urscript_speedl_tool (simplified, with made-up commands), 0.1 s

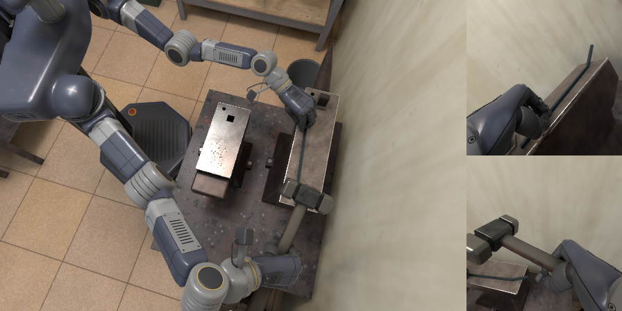R 119 627 20, 27 77 57, 92 -4 -38, 0, tips 10 44 117, 22 26 113, 6 42 75, -10 39 70, -23 38 64. L 225 799 371, 34 86 -37, -62 50 60, 0, tips 12 -44 118, 22 -49 125, 3 -51 122, -12 -49 121, -28 -49 110. Camera 1646, 0 95 32, 100 0 0

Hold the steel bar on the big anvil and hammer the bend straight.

right: speedl(in_tool([0.000, 0.000, 0.000, 0.00, 0.00, 0.00]), a=5)
right: rq_move(255)
right: set_thumb([0.000, 0.000, 0.000])
right: set_index([0.000, 0.000, 0.000])
right: set_middle([0.000, 0.000, 0.000])
right: set_ring([0.000, 0.000, 0.000])
right: set_little([0.000, 0.000, 0.000])
left: speedl(in_tool([0.000, 0.000, 0.000, 0.00, 0.00, 0.00]), a=5)
left: rq_move(255)
left: set_thumb([0.000, 0.000, 0.000])
left: set_index([0.000, 0.000, 0.000])
left: set_middle([0.000, 0.000, 0.000])
left: set_ring([0.000, 0.000, 0.000])
left: set_little([0.000, 0.000, 0.000])
